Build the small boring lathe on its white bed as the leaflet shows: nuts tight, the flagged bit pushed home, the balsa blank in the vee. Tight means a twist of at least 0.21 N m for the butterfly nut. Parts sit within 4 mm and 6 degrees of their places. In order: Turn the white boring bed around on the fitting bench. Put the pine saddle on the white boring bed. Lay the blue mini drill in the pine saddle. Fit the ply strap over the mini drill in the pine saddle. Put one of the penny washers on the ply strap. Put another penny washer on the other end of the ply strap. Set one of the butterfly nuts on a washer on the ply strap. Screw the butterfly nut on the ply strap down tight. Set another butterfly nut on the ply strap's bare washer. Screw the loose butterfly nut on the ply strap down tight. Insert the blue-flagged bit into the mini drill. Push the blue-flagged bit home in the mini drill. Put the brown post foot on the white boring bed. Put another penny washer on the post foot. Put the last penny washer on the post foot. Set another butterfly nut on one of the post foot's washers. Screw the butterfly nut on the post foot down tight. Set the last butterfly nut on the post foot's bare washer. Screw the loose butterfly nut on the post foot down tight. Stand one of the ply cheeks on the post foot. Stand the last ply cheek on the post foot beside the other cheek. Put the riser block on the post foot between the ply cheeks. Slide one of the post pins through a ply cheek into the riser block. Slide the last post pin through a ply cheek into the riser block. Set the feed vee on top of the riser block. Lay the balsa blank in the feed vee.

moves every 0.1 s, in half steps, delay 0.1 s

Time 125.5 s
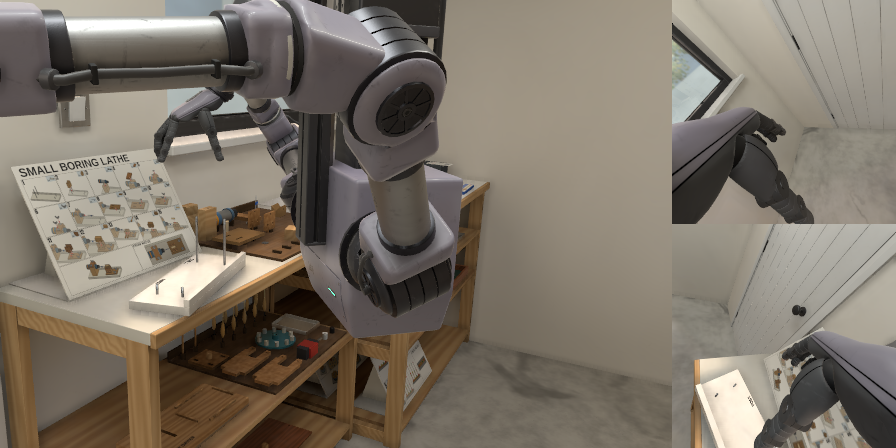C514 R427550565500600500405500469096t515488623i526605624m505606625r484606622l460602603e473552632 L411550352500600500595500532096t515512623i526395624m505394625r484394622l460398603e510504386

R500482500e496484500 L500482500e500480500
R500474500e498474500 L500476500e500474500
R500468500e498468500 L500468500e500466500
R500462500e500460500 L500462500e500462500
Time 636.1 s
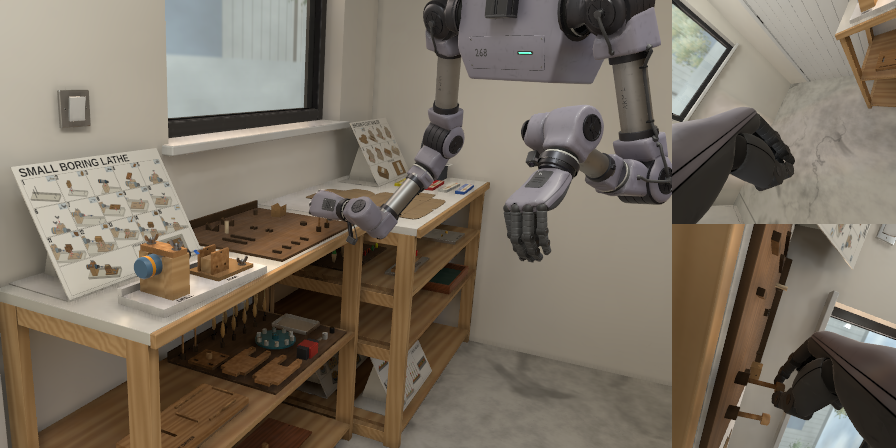C514 R492608697489526596402478495001t515534624i521556626m505544565r488541557l473539552e577548679 L582573490512599488585496552000t514459623i521449625m505450625r489449622l471448609e658551554

R500478500
R500478500
R500478500r500501500l500501499
R498478496498502502500
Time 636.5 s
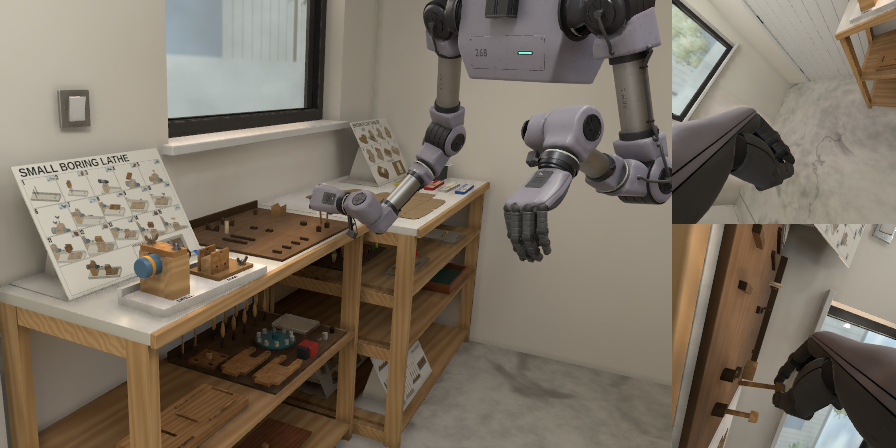C514 R492603698489526596402479495001t514535624i521556626m505545563r488542556l472539552e579546682 L582573490512599488585496552000t514459623i521449625m505450625r489449622l471448609e658551554

R493480478489510513500
R485480459475522524500
R478480443466530530500
R476474433460534537500
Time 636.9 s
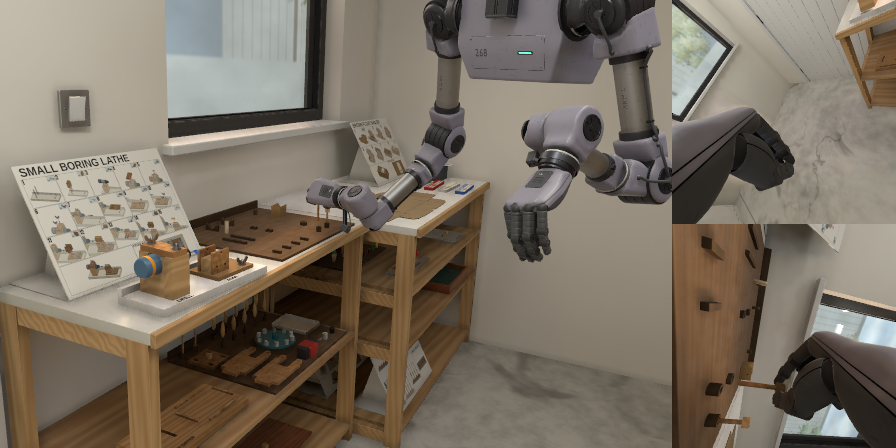C514 R490599692495537593406468508001t514535624i521556626m505545563r488543556l472540551e578547680 L582573490512599488585496552000t514459623i521449625m505450625r489449622l471448609e658551554

R476474431458536539500
R478474431456536539500
R478474433456536539500
R478474433456536539500t505513496m500500499
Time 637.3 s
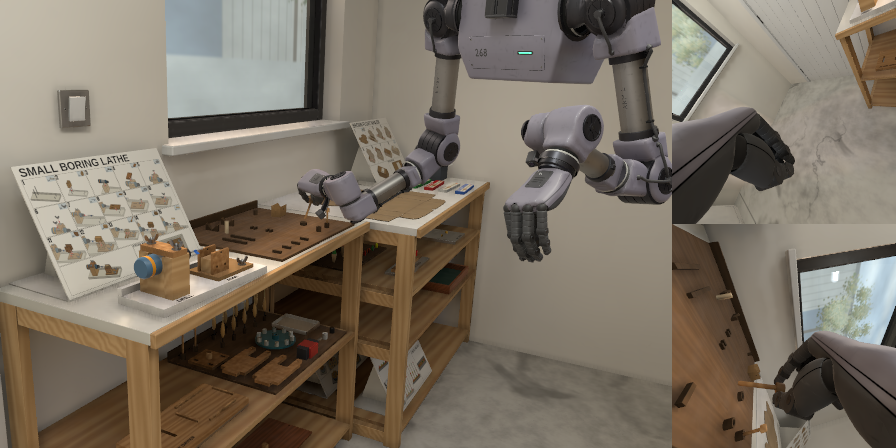C514 R486595677503564577424452543001t514535624i521556626m505545563r488543556l472540551e573552668 L582573490512599488585496552000t514459623i521449625m505450625r489449622l471448609e658551554

R478478439460534535500
R482480443462532533500
R487482453470526526500
R490486463477520522500
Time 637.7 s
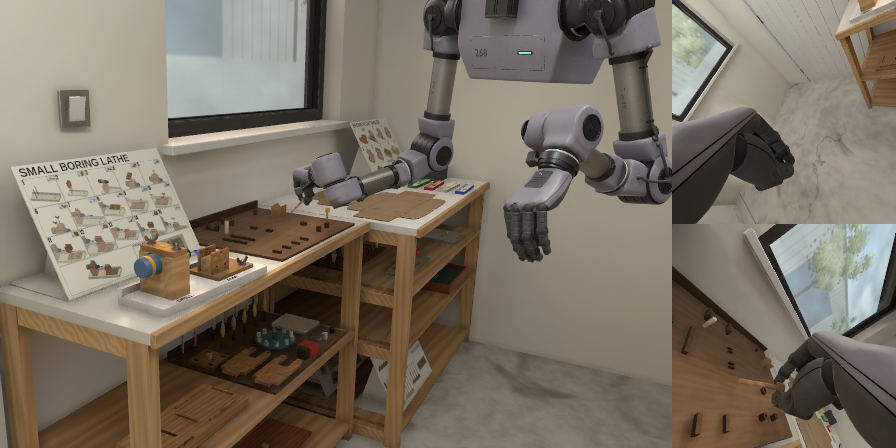C514 R481591664500584555451452573001t515534624i521556626m505545562r488543556l472540551e566554658 L582573490512599488585496552000t514459623i521449625m505450625r489449622l471448609e658551554

R493494480487510511500
hold
R500500500500500500500
hold
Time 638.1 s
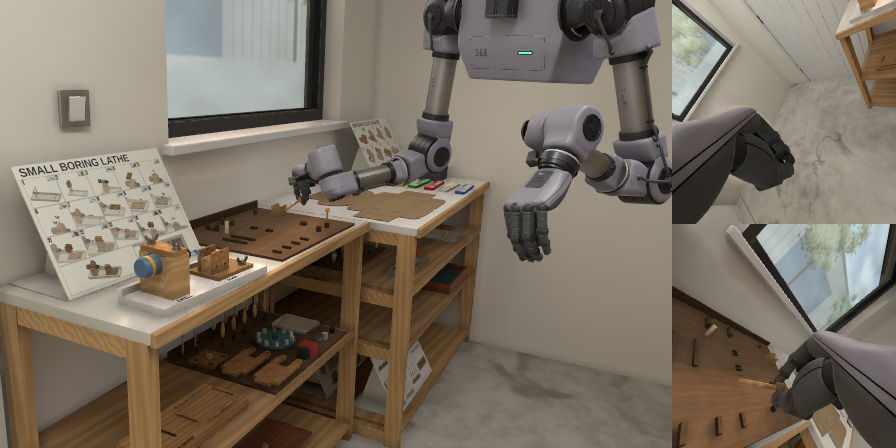C514 R480590660497588548459456580001t515534624i521556626m505545562r488543556l472540551e564554654 L582573490512599488585496552000t514459623i521449625m505450625r489449622l471448609e658551554

B501500500
B504504498
B510511494
B517519490
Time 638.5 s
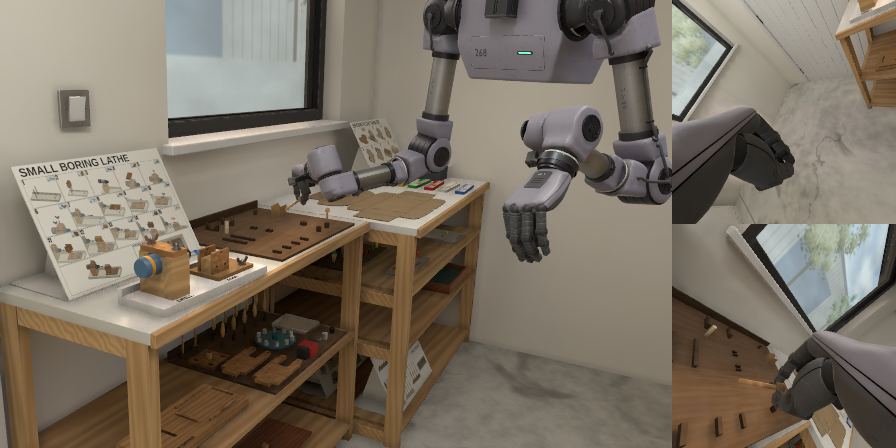C514 R480590659497588548459455579001t515534624i521556626m505545562r488543556l472540551e564554653 L581573489512599488585496552000t514459623i521449625m505450625r489449622l471448609e657551553

B524526486
B531533482
B537539479
B541544476
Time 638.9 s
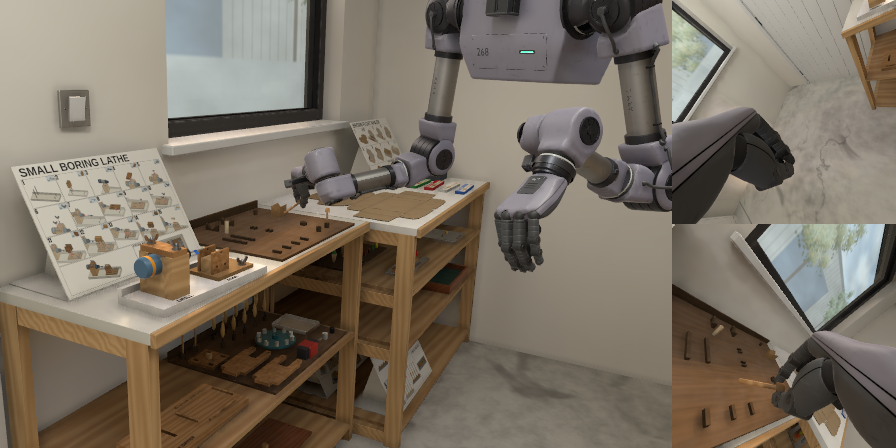C514 R480590649499588548463455581001t515534624i521556626m505545562r488543556l472540551e564554641 L574573475511599488588496548000t514459623i521449625m505450625r489449622l471448609e653551537

B544547474
B547549472
B548550472
B549551472
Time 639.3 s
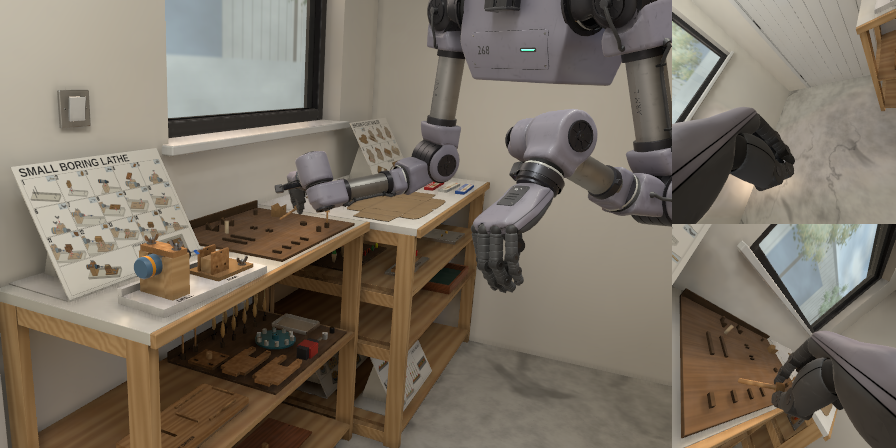C514 R479590631503588548469455584001t515534624i521556626m505545562r488543556l472540551e562554618 L559573451510599487591496541000t514459623i521449625m505450625r489449622l471448609e643551508

B547550473
B543546475
B540543476
B535537479
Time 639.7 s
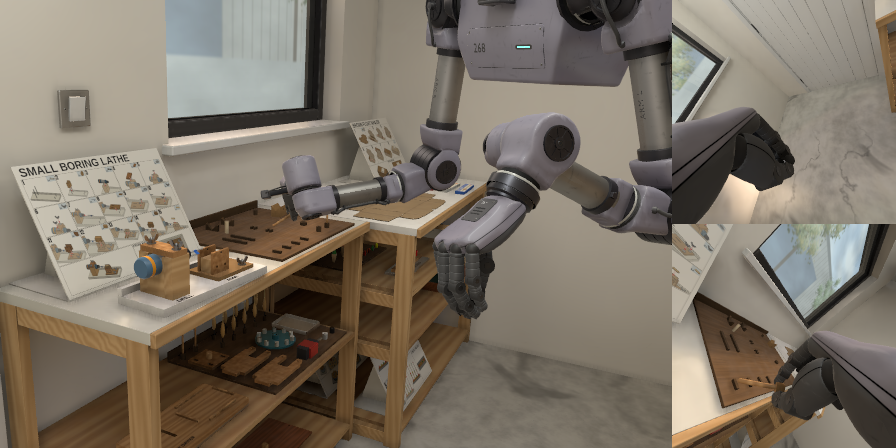C514 R477590613507588547476455586001t515534624i521556626m505545562r488543556l472540551e559554593 L542572426509599486594496534000t514459623i521449625m505450625r489449622l471448609e630551477

B530532482
B524526486
B517518490
B509510495
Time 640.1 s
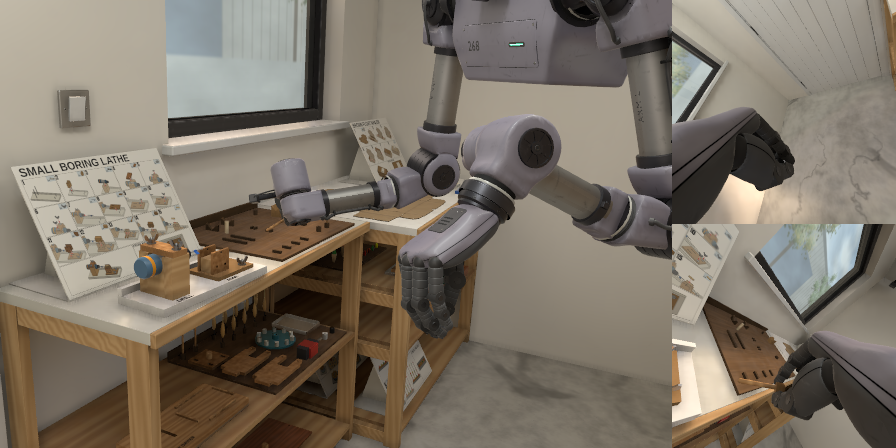C514 R475590602509588547480455587001t515534624i521556626m505545562r488543556l472540551e555554577 L531572413509599486596496529000t514459623i521449625m505450625r489449622l471448609e621551457

hold
hold
hold
hold
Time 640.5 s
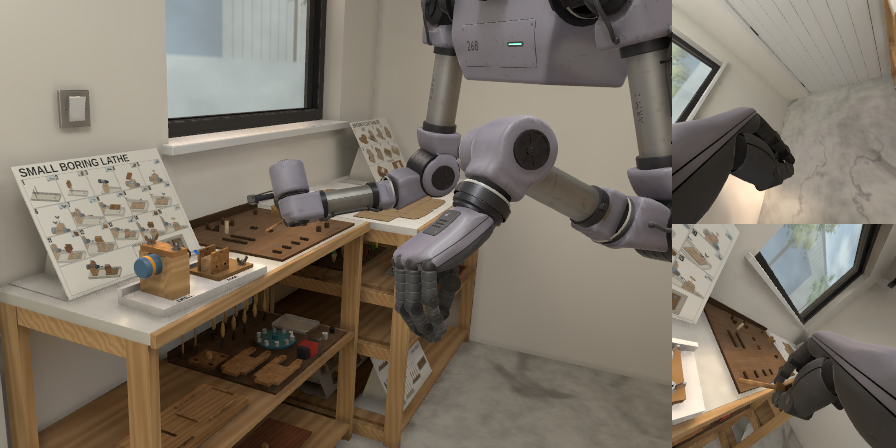C514 R474590601510588547480455587001t515534624i521556626m505545562r488543556l472540551e554554574 L530573412509599486596496529000t514459623i521449625m505450625r489449622l471448609e619551454

hold
R491510487495510508500
R482522469489524517500
R469536450484536525500
R464544440480544531500
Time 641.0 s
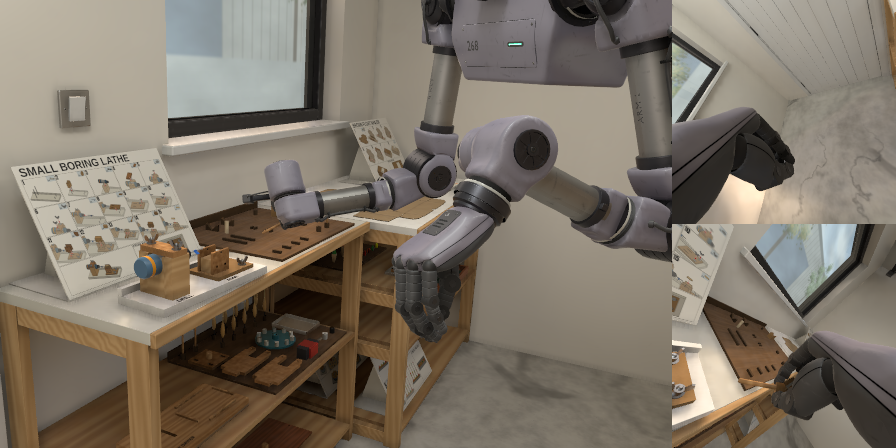C514 R473592598508590543490458590001t515534624i521556626m505545562r488543556l472540551e551555571 L530573412508599486596496529000t514459623i521449625m505450625r489449622l471448609e619551454

R460550432478550537500
R459550428476552538500
R459550430476552538500
R462550432476552536500
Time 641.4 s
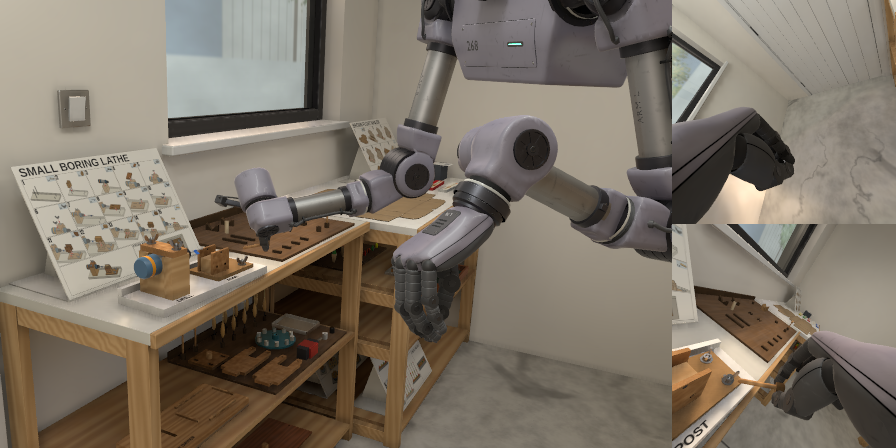C514 R464603584496596528531474592001t515534624i521556626m505545562r488543556l472540551e537553560 L530572411508599486596496529000t514459623i521449625m505450625r489449622l471448609e619551454

R466544440480546533500
R467538450482540527500
R470524474487530519500
R472510496495520510500
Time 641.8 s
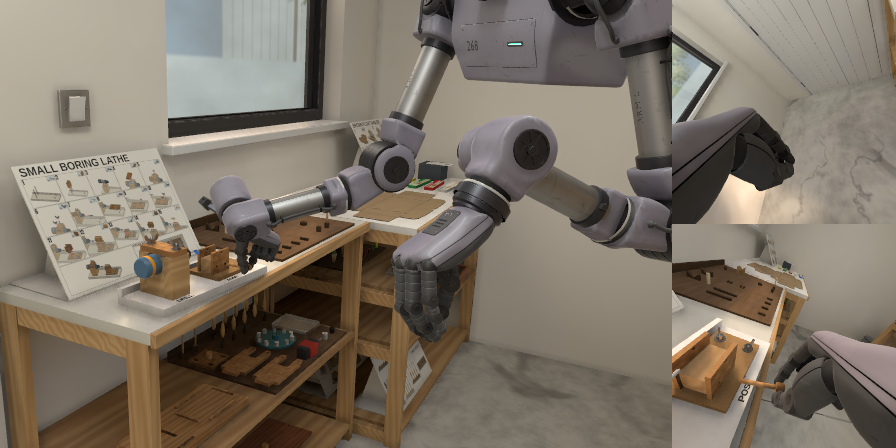C514 R456612571481597518563498577001t515534624i521556626m505545562r488543556l472540551e526549553 L530572411508599486596496529000t514459623i521449625m505450625r489449622l471448609e619551454

R482504503498510504500
R492500503498504500500
R500500500
hold
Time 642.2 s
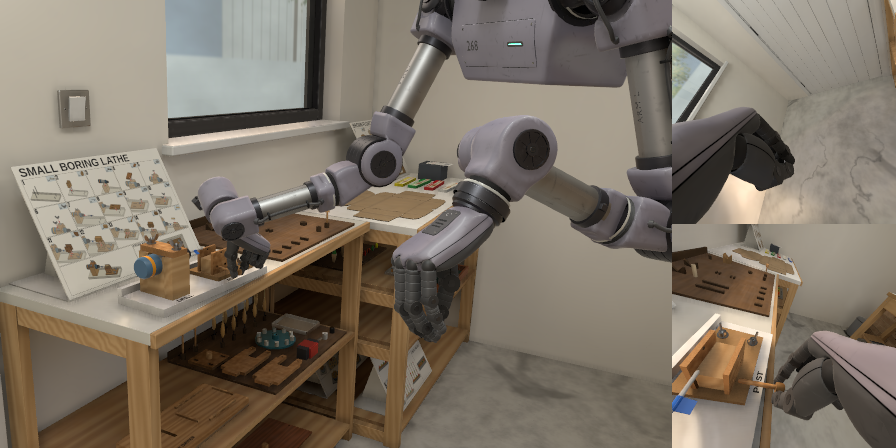C514 R452614570478596517571503571001t515534624i521556626m505545562r488543556l472540551e521547553 L530572411508599486596496529000t514459623i521449625m505450625r489449622l471448609e619551454

hold
R498500502
R496500502
R494500504
hold
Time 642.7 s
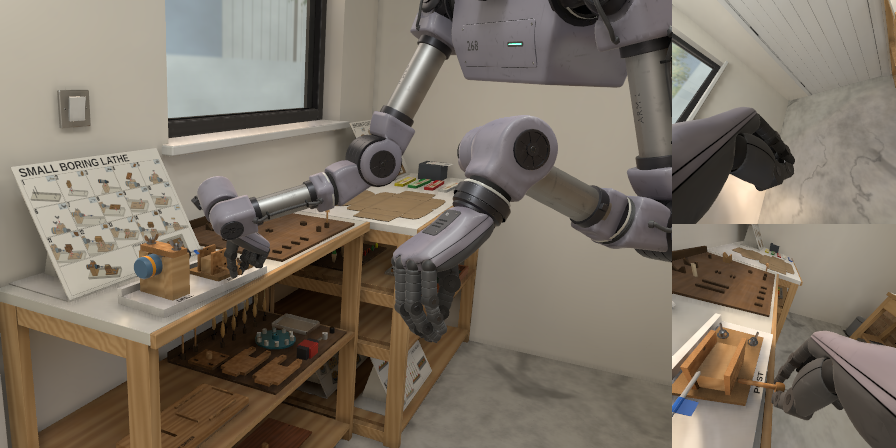C514 R451614570479596517571503571001t515534624i521556626m505545562r488543556l472540551e521546553 L530573411508599486596496529000t514459623i521449625m505450625r489449622l471448609e619551454

R496500502
R496500502
R496500502
R496500502
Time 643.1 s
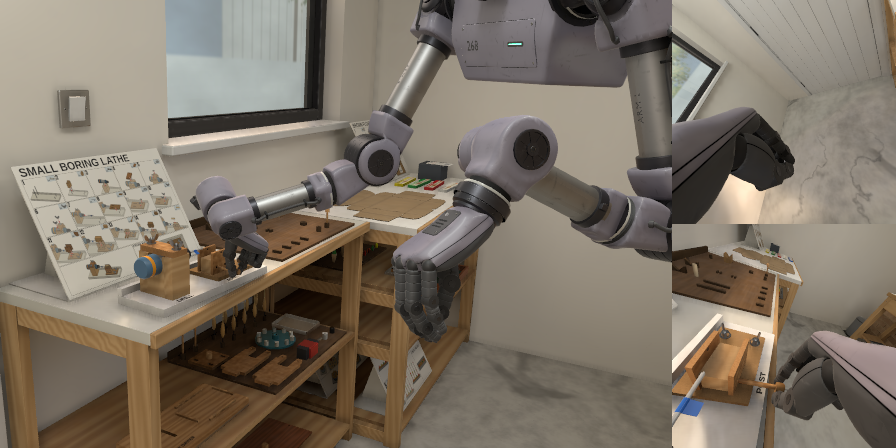C514 R451614571479596517571503571001t515534624i521556626m505545562r488543556l472540551e520546553 L530572411508599486596496529000t514459623i521449625m505450625r489449622l471448609e619551454

hold
hold
R498500502
R496500502
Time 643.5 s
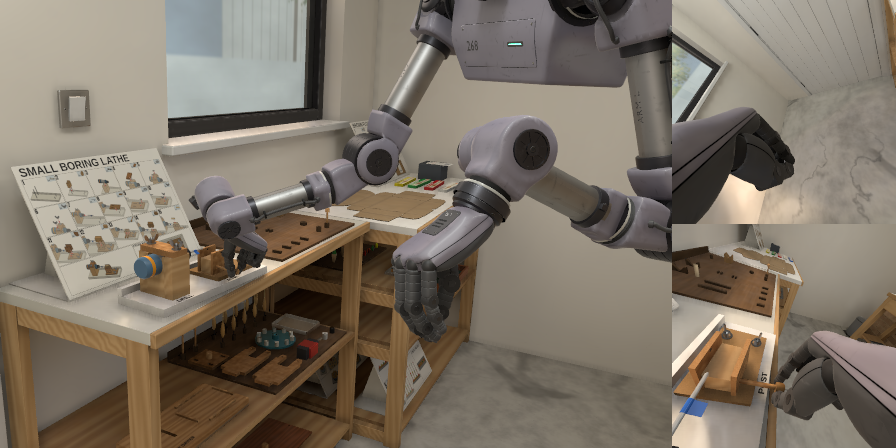C514 R450614571479596517571503571001t515534624i521556626m505545562r488543556l472540551e519546553 L530573411508599486596496529000t514459623i521449625m505450625r489449622l471448609e619551454

R494500502
R496500502
R496500502
R496500502
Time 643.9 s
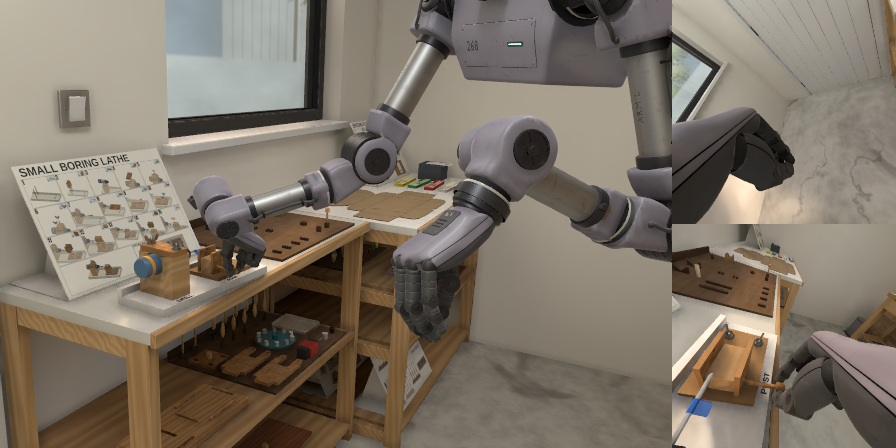C514 R449614572478596517571503571001t515534624i521556626m505545562r488543556l472540551e518545553 L530572411508599486596496529000t514459623i521449625m505450625r489449622l471448609e619551454

R494500502
R494500504
R492498505
R490498505
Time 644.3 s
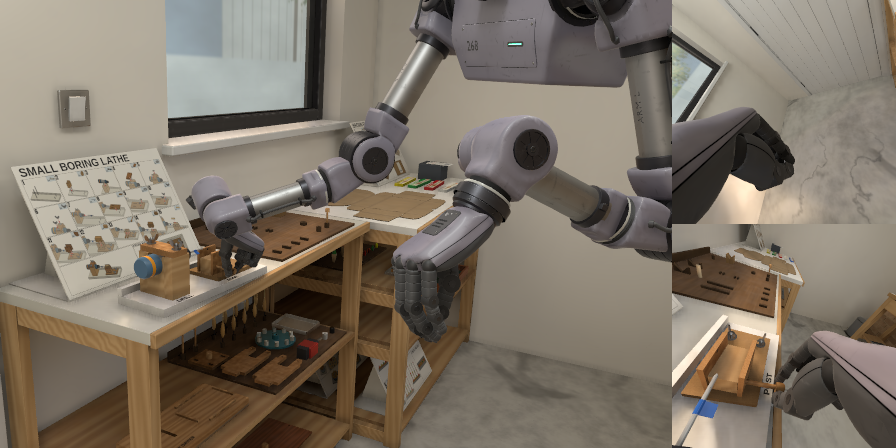C514 R448614572479596517571503571001t515534624i521556626m505545562r488543556l472540551e517545554 L530573411508599486596496529000t514459623i521449625m505450625r489449622l471448609e619551454

R490500505
R490500507
R490500505
R490500505
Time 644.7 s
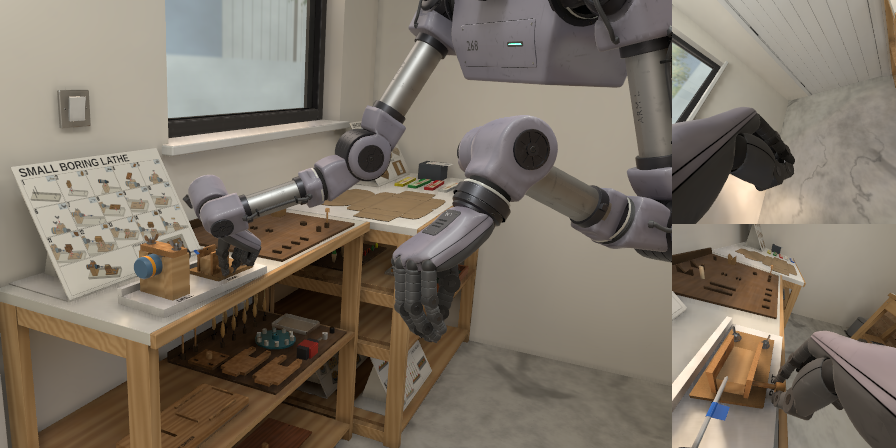C514 R446614574479596517571503571001t515534624i521556626m505545562r488543556l472540551e515544554 L530573411508599486596496529000t514459623i521449625m505450625r489449622l471448609e619551454

R490500505
R490500507
R490500507
R490500507
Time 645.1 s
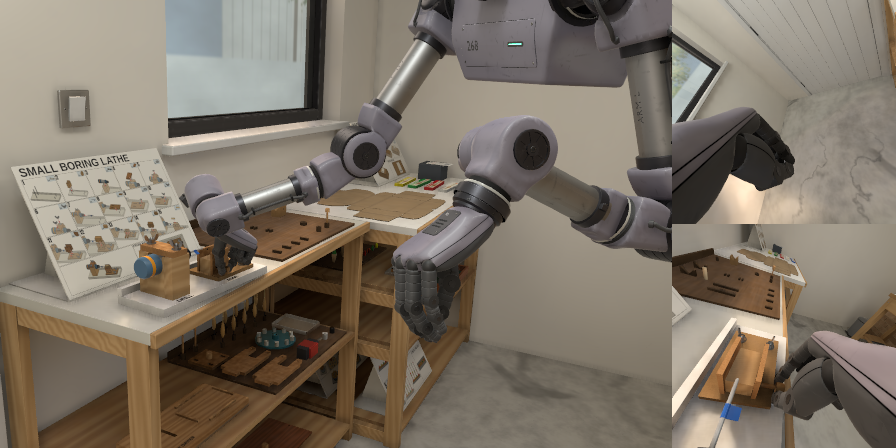C514 R444614575478596517571503571001t515534624i521556626m505545562r488543556l472540551e513542554 L530573411508599486596496529000t514459623i521449625m505450625r489449622l471448609e619551454

R488500505
R490500505
R490500505
R492500507
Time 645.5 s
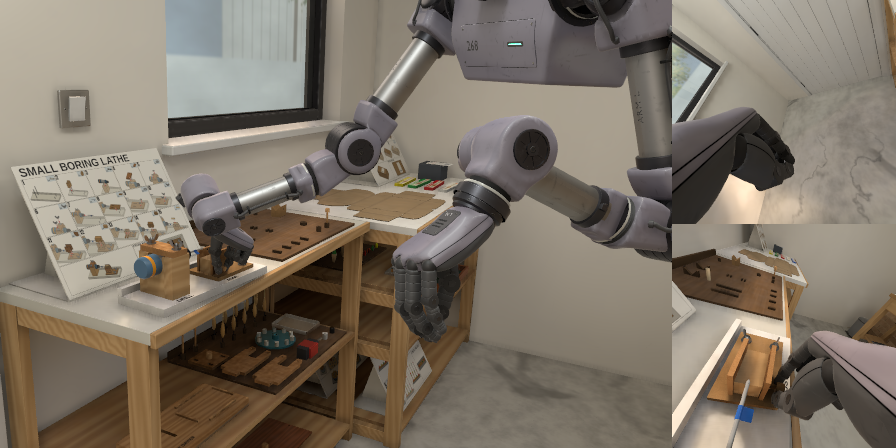C514 R442614576478596517571503571001t515534624i521556626m505545562r488543556l472540551e510541554 L530572411508599486596496529000t514459623i521449625m505450625r489449622l471448609e619551454

R494498504
hold
hold
Rt502510497i499490496
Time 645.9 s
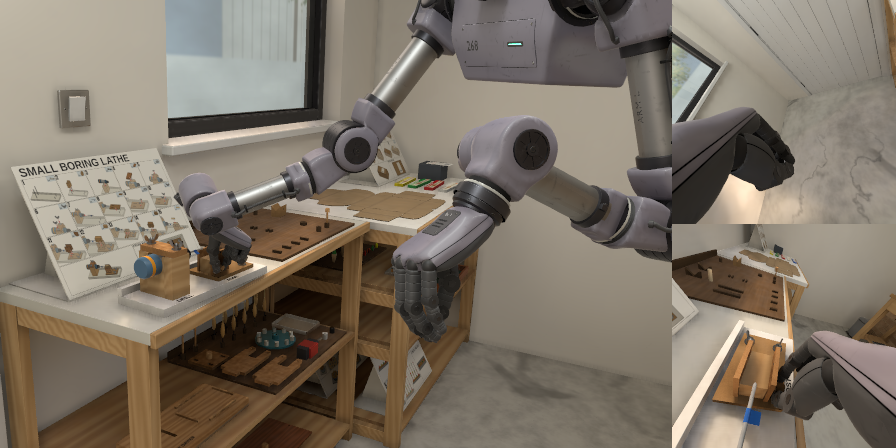C514 R441614577479596517571503571001t515534624i521556626m505545562r488543556l472540551e509540554 L530573411508599486596496529000t514459623i521449625m505450625r489449622l471448609e619551454

Rt501503499i500497499
Rt500499500i500501500
hold
Rt500499500
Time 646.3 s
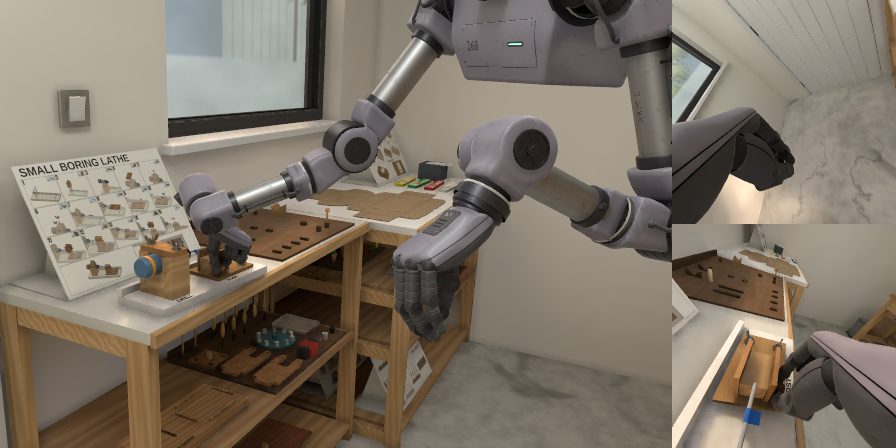C514 R441614577478596517571503571003t515533624i521557626m505545562r488543556l472540551e509540554 L530573411508599486596496529000t514459623i521449625m505450625r489449622l471448609e619551454

Ri500501500
Rt500497500i500503500
Rt501495500i501507500m500499503r500499503l500499502
Rt501496500i501505500m500499506r500499505l500499504
Rt500499500r500499505l500499504
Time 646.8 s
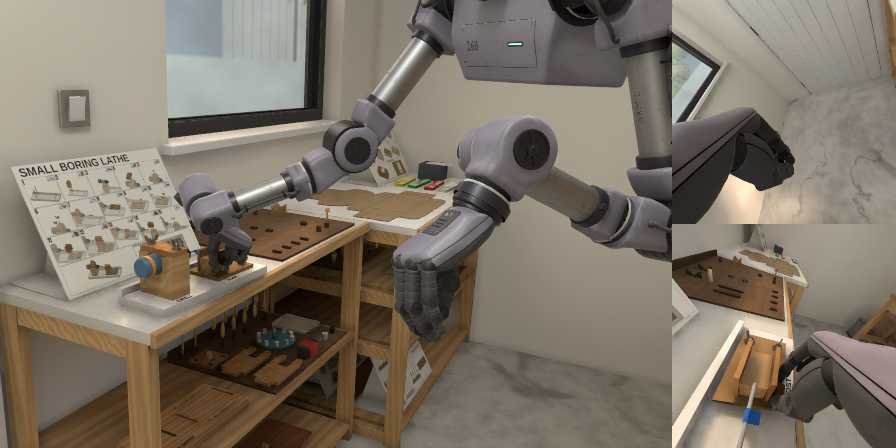C514 R441614577478596517571503571008t515530624i522561626m505544563r488543557l472540551e509540554 L530573411508599486596496529000t514459623i521449625m505450625r489449622l471448609e619551454

R502500498t500501500m500500506r500499505l500499505
R513500491m500500506r500499504l500499504
R527500484m500500505r500498504l500499504
R537502480m500500503
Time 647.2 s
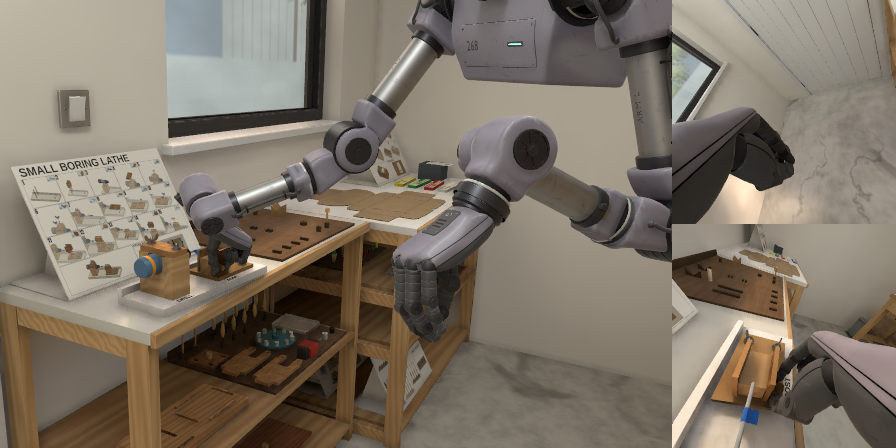C514 R442614576478596517571503571010t515529624i522564626m505543571r489541563l473538557e510541554 L530572411508599486596496529000t514459623i521449625m505450625r489449622l471448609e619551454

R535502482
R521500489
R508500495
hold
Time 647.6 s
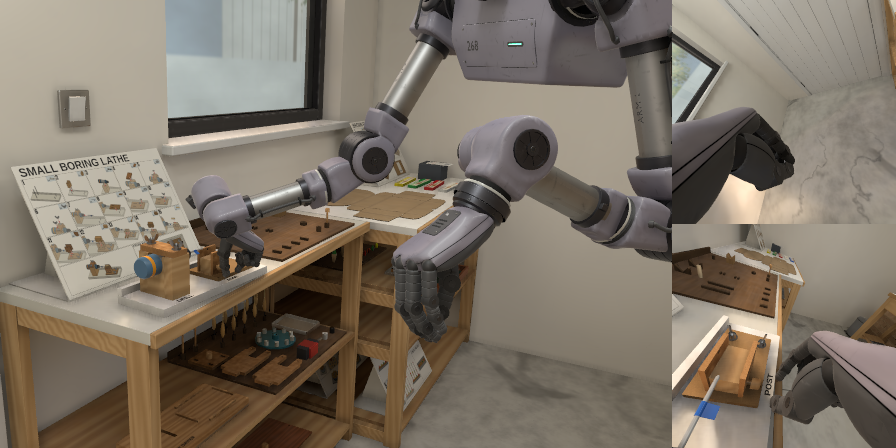C514 R448614572478596517571503571010t515529624i522564626m505543574r489540566l473538559e517545554 L530573411509599486596496529000t514459623i521449625m505450625r489449622l471448609e619551454

R500500500
R502498502500498498500t500499500i500501500
R513494517502492494500t500498500i500502500
R525490539503486488500
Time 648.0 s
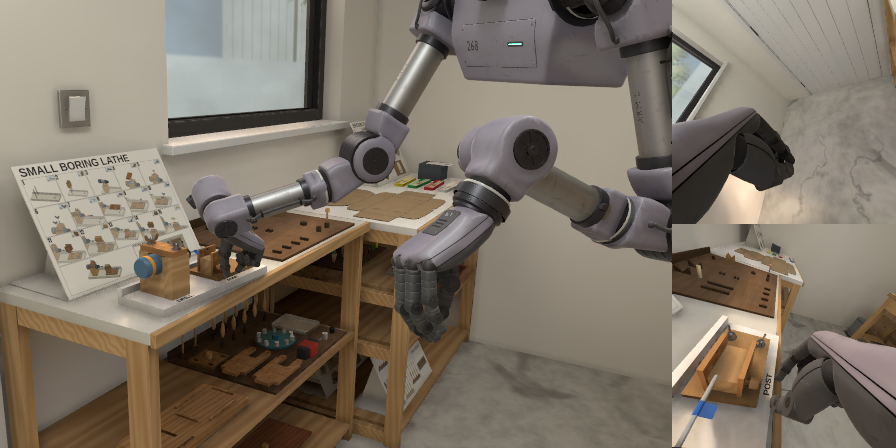C514 R449614572479596517570503571010t515529624i522564626m505543574r489540566l473538559e518545554 L530572411508599486596496529000t514459623i521449625m505450625r489449622l471448609e619551454

R540486562507480480500
R549480577508474473500
R556480587510470469500
R554480591510470467500
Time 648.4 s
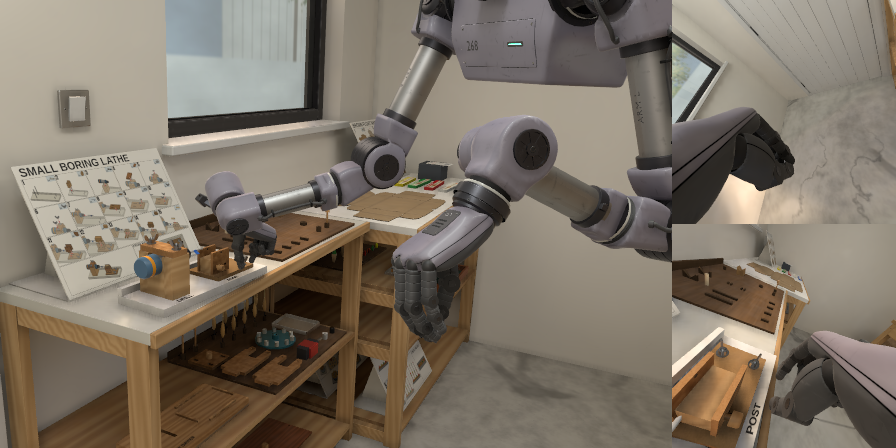C514 R456611584489598518559492580012t515527624i522566626m505543574r489540566l473538559e525549561 L530572411508599486596496529000t514459623i521449625m505450625r489449622l471448609e619551453

R550482591510470469500
R548482593510470469500
R546486595510470469500
R542486595508470469500
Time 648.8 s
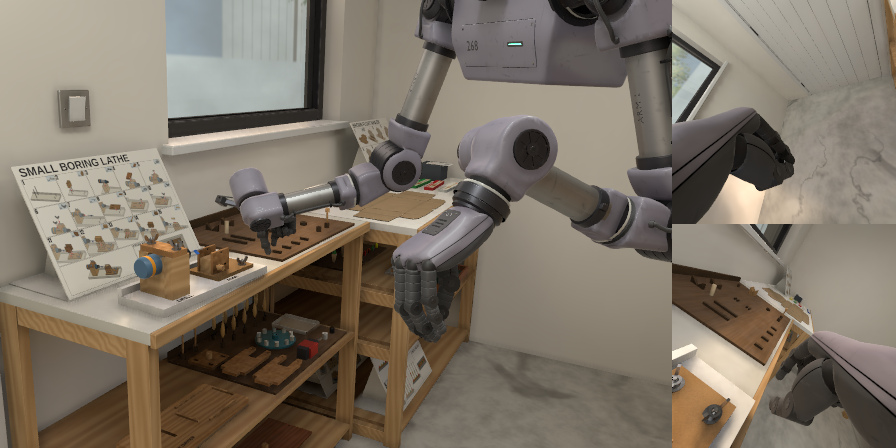C514 R468607603507597525536475590012t515527624i522566626m505543574r489540566l473538559e535552575 L530572411508599486596496529000t514459623i521449625m505450625r489449622l471448609e619551453

R540488596508470469500
R538490596510470469500
R536492598510470469500
R534492598510470469500
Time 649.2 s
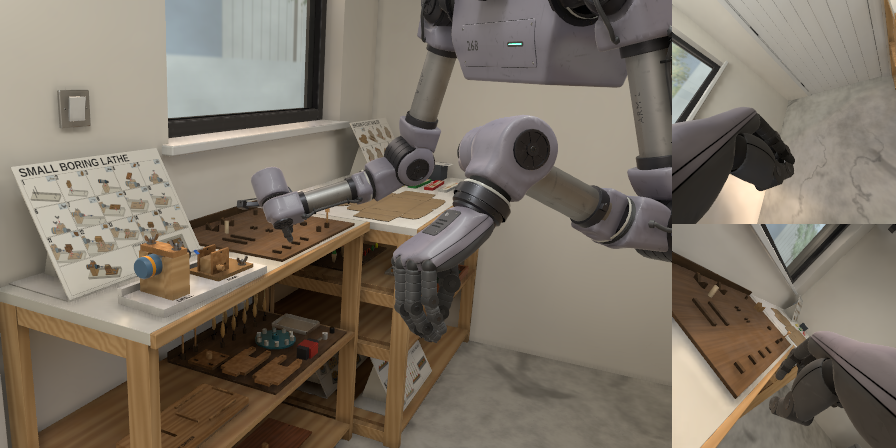C514 R477604624522592534509464593012t515527624i522566626m505543574r489540566l473538559e544550590 L530572411508599486596496529000t514459623i521449625m505450625r489449622l471448609e619551453

R535492600508468471500
R535494600508468471500
R533496600510470469500
R531496600510470469500
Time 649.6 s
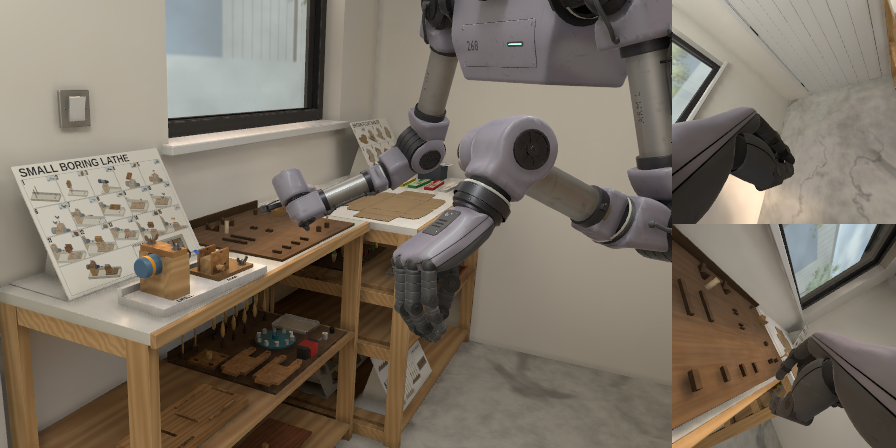C514 R485602645532583545479459589012t515527624i522566626m505543574r489540566l473538559e552545605 L530573412508599486596496529000t514459623i521449625m505450625r489449622l471448609e619551453

R527498601508470471500
R525498601508470471500
R523500605510468469500
R519502603508468469500
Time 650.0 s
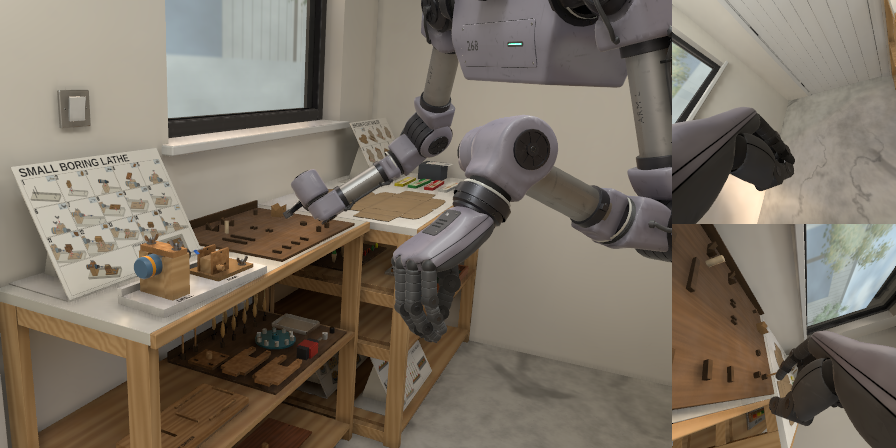C514 R491601667538571558452462579013t515527624i522566626m505543574r489540566l473538559e557537618 L530573411508599486596496529000t514459623i521449625m505450625r489449622l471448609e619551453

R517504603508470471500
R515504601508470471500
R512506591508472475500
R509506582507476478500
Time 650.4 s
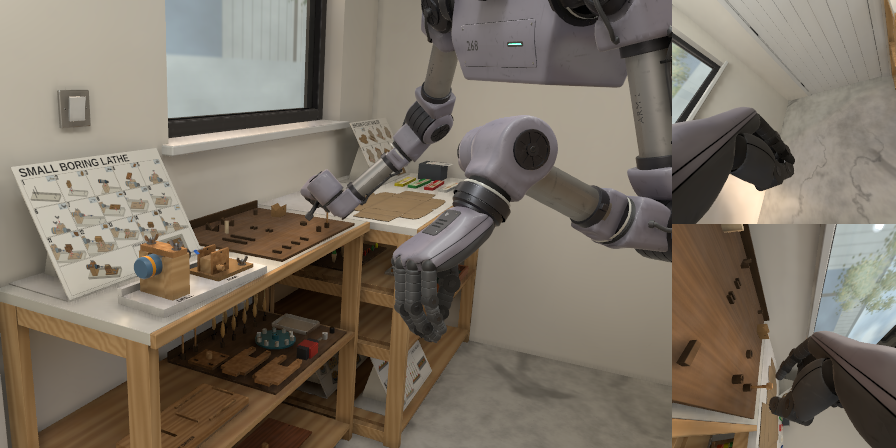C514 R494601687539560570431469565013t515527624i522566626m505543574r489540566l473538559e558530626 L530573411508599486596496529000t514459623i521449625m505450625r489449622l471448609e619551453

R506506564505480484500
R505504546503486488500
R503504522
R500502506500498498500
